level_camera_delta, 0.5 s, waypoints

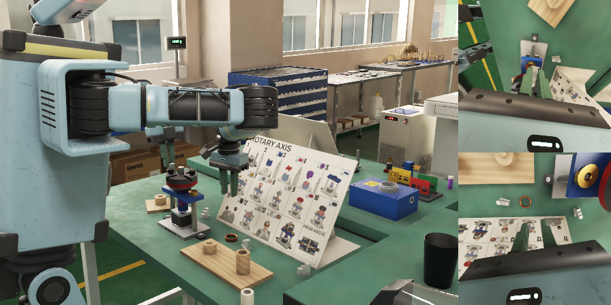R -8 502 1308, 0 100 1, -79 -1 62, 25. L -196 449 1426, 11 98 -18, 83 0 55, 10. Base. Camera 643, 0 28 96, 100 2 0

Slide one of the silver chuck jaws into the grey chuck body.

R500500500 L504500494500501499490 B500500500
